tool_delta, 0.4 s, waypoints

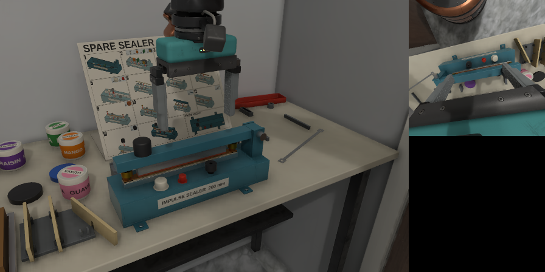R -10 199 476, 0 100 0, -87 0 -49, 110. Camera 379, 0 45 89, 100 0 0

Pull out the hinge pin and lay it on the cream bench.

R489354530500499500426
